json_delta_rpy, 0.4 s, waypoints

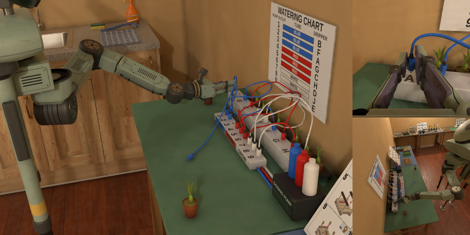R 928 113 110, 100 -5 -6, -5 -100 0, 13. Base. Camera 133 -1215 720, 34 83 -44, 91 -41 -6

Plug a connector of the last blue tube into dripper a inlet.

{"arm": {"position": {"x": 27.3, "y": -2.5, "z": -2.2}, "rotation": {"roll": 0.1, "pitch": 0.0, "yaw": -0.4}, "grip": 0.00}, "base": {"forward": -0.1, "left": 0.0, "turn_left": 0.0}}
